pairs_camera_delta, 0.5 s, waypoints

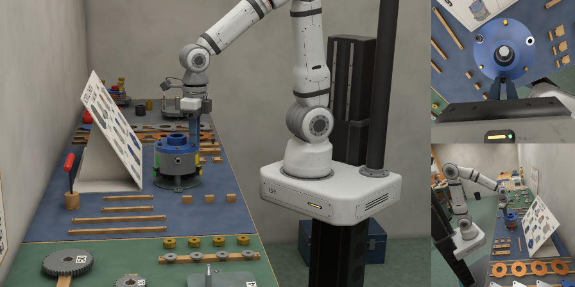R -59 -13 1661, -1 96 28, 28 -27 92, 12. Base. Camera 611, 1 -96 -29

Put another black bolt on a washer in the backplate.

position x=+0 y=+1 z=-1 rotation rx=-0.4 ry=+65.9 rz=+20.2 grip=-12 | base forward=+0 left=+0 turn_left=+0.0
